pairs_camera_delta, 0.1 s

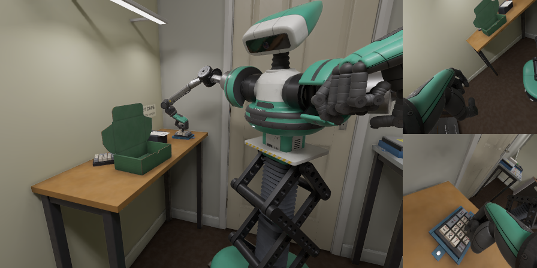R -126 -20 1414, 0 92 40, 100 1 -1, 0, tips 21 44 80, 18 45 123, 6 44 75, -10 40 66, -22 38 60. L 213 -6 285, -1 97 26, 91 12 -39, 16, tips 17 -25 107, 17 -69 108, 7 -43 74, -10 -40 66, -21 -39 60. Base. Camera 392, 0 -97 -26

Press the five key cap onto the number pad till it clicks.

R: position x=-3 y=+15 z=+6 rotation rx=-0.9 ry=-0.3 rz=+0.1 thumb thumb_x=+1 thumb_y=+0 thumb_z=+0 index index_x=-1 index_y=+3 index_z=+1 middle middle_x=+0 middle_y=+0 middle_z=-1 ring ring_x=+0 ring_y=+0 ring_z=+0 little little_x=+0 little_y=+0 little_z=+0 | L: position x=-5 y=-3 z=+4 rotation rx=-0.2 ry=+0.1 rz=-0.2 grip=-1 thumb thumb_x=+0 thumb_y=+0 thumb_z=+0 index index_x=-1 index_y=+0 index_z=+0 middle middle_x=+0 middle_y=+0 middle_z=+0 ring ring_x=+0 ring_y=+0 ring_z=+0 little little_x=+0 little_y=+0 little_z=-1
